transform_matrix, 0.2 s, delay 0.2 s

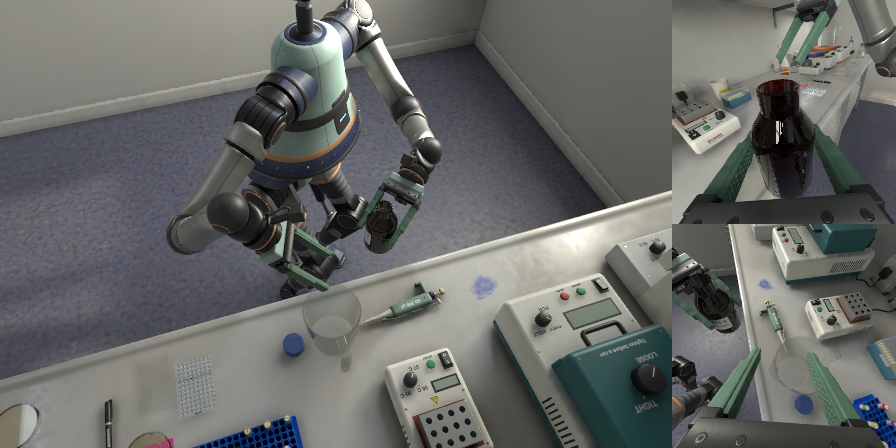R 337 -468 1131, 60 26 -75, 43 -90 2, 64. L 381 -297 1060, -11 -95 -28, -99 11 0, 69. Camera 551 -821 1891, -26 50 -83, 89 46 0
right matrix: 0.675 0.426 0.602 0.337 0.335 -0.904 0.264 -0.468 0.657 0.023 -0.754 1.131; gripper: 0.064
left matrix: -0.030 -0.994 -0.105 0.381 -0.282 0.110 -0.953 -0.297 0.959 0.001 -0.283 1.060; gripper: 0.069

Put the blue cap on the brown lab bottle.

right matrix: 0.723 0.365 0.586 0.303 0.298 -0.931 0.211 -0.537 0.623 0.022 -0.782 1.066
left matrix: -0.029 -0.994 -0.105 0.380 -0.282 0.109 -0.953 -0.296 0.959 0.001 -0.283 1.060; gripper: 0.060
